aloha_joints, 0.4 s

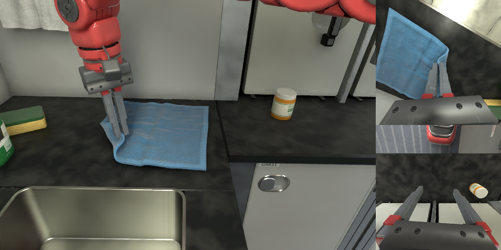R joints 34 35 -33 6 17 -39 40, 617 4 177, 0 0 -100, 0 100 0, 80. L joints 1 32 33 1 -3 -33 -31, 468 575 47, 3 -8 -100, -60 80 -9, 4. Torso joints 882. Camera 58 408 324, 85 6 -53, 9 -100 3
[0.021, 0.565, 0.583, 0.011, -0.052, -0.576, -0.542, 0.05, 0.588, 0.619, -0.578, 0.098, 0.296, -0.687, 0.694, 1.00, 0.882]

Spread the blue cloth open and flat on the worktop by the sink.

[0.393, 0.572, 0.479, -0.020, 0.085, -0.569, -0.684, 0.06, 0.580, 0.622, -0.570, 0.099, 0.305, -0.691, 0.692, 1.00, 0.877]
